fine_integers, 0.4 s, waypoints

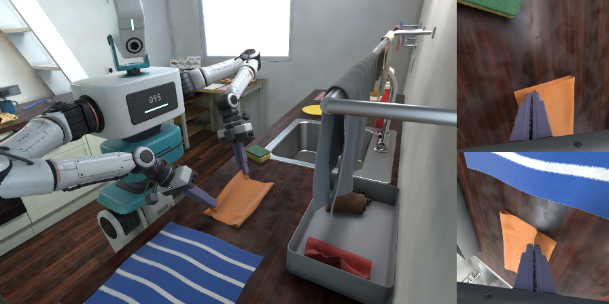R 390 -61 950, 40 54 -74, -87 -3 -49, 2. L 377 159 948, 35 -19 -92, 93 4 35, 2. Base. Camera 823 -566 1444, -52 73 -44, 83 55 -6
39007,-6057,94981,-18483,15329,521,191,37702,15944,94756,19351,19400,1645,184,0,0,0

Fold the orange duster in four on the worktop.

38025,-6078,93767,-18556,15507,757,1792,36898,15959,93465,19521,19733,1139,1784,-8,-9,3
